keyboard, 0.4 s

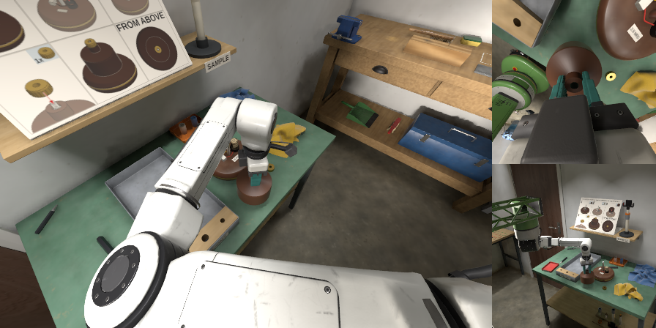R 26 498 322, 0 100 0, -11 0 99, 33. Base. Head -40 53. Camera 633, 0 80 60, 100 0 0

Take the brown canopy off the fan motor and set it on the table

> f41 s1 x18
